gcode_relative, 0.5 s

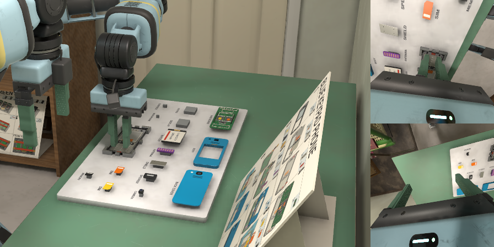R 388 -191 1018, 0 0 -100, 0 100 0, 110. L 403 102 840, 0 0 -100, -100 0 0, 17. Base. Camera 832 -1027 1468, -22 87 -44, 97 25 1

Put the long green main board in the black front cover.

T2 G91 G1 X56.5 Y68.7 Z12.0 A0.0 B0.0 C0.0 S61.3
